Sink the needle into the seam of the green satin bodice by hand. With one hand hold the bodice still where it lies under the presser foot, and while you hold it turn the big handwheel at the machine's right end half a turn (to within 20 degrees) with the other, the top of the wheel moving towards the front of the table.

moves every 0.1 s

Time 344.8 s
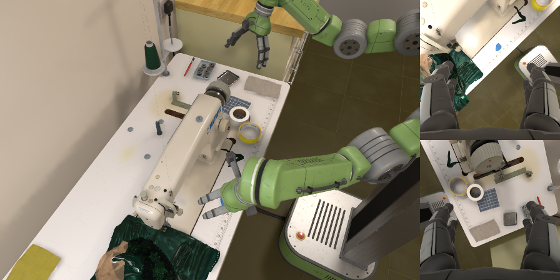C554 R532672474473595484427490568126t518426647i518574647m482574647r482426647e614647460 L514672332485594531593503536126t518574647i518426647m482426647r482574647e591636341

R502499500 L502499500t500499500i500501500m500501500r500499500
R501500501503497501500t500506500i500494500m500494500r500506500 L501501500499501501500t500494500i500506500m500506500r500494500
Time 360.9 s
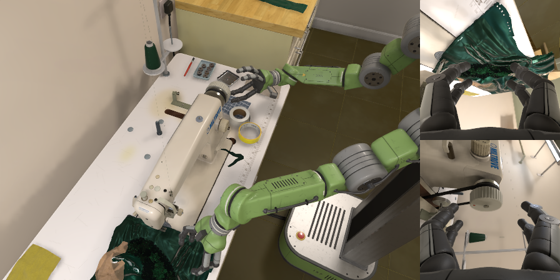C554 R525696457411485457521403491112t518436647i518564647m482563646r482437646e644674453 L488718311454586477545500410071t518543647i518457647m482457647r482542647e592658346

hold
R502499500
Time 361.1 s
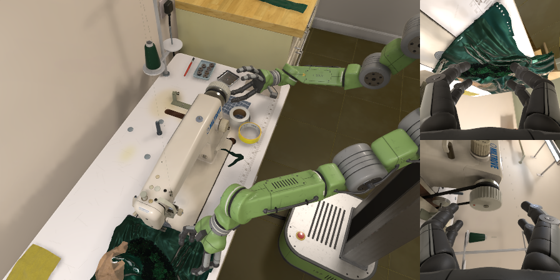C554 R525696457411485457521403491112t518436646i518564647m482564646r482437646e644674453 L488718311454586477544500410071t518543647i518457647m482457647r482542647e592658346

hold
hold
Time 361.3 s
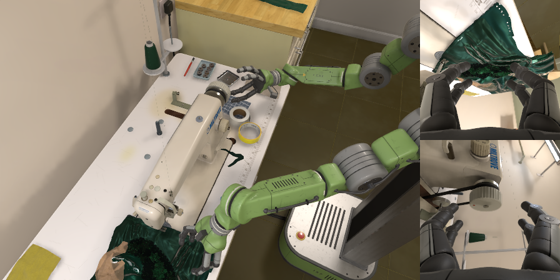C554 R525696457411484457521403491112t518436646i518564647m482564646r482437646e644674453 L488718311454586477545500410071t518543647i518457647m482457647r482542647e592658346

hold
hold
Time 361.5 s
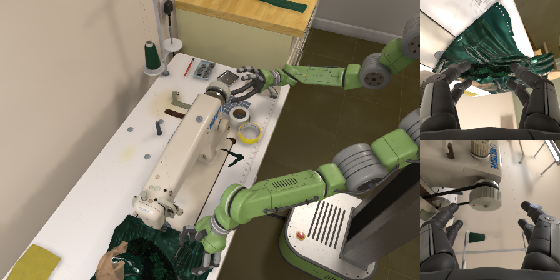C554 R525696457411484457521403491112t518436646i518564647m482564646r482437646e644674453 L488718311454586477545500410071t518543647i518457647m482457647r482542647e592658346

hold
hold
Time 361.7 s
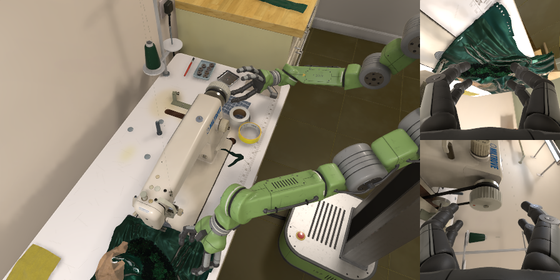C554 R525696457411485457521403491112t518436646i518564647m482564646r482437646e644674453 L488718311454586477544500410071t518543647i518457647m482457647r482542647e592658346

hold
hold
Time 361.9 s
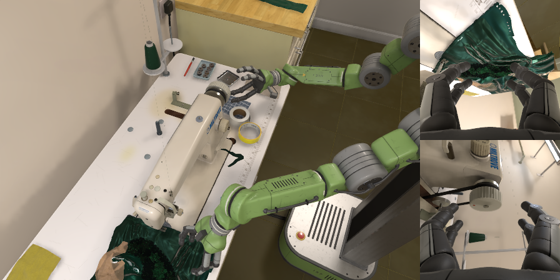C554 R525696457411484457521403491112t518436646i518564647m482564646r482437646e644674453 L488718311454586477544500410071t518543647i518457647m482457647r482542647e592658346

done
